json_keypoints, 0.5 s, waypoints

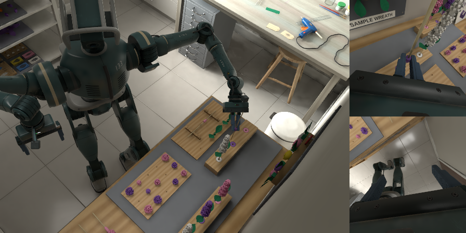R 313 -314 385, 0 0 -100, 0 -100 0, 110. L 496 454 175, 73 -39 -57, -47 -88 -1, 11. Base. Camera 980 -279 1369, -46 35 -82, 51 85 8
{"right": {"points": [313.1, -313.9, 505.1, 313.2, -248.9, 385.1, 313.1, -378.9, 385.1]}, "left": {"points": [409.2, 500.5, 243.2, 489.0, 440.6, 174.7, 503.7, 467.9, 174.9]}, "base": [0.0, 0.0, 0.000]}

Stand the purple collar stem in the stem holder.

{"right": {"points": [312.8, -313.9, 505.2, 312.9, -248.9, 385.2, 312.8, -378.9, 385.2]}, "left": {"points": [424.1, 507.5, 213.7, 505.3, 449.0, 146.0, 518.9, 474.9, 146.2]}, "base": [-0.2, 0.0, 0.000]}
